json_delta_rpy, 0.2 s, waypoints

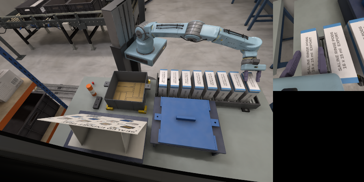R 812 -131 178, 28 -74 -61, -93 -37 2, 49. Base. Camera 569 -849 813, -38 46 -80, 85 51 -12

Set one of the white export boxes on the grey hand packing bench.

{"arm": {"position": {"x": 0.0, "y": 0.0, "z": 4.5}, "rotation": {"roll": 0.1, "pitch": 0.2, "yaw": 0.2}, "grip": 0.55}}
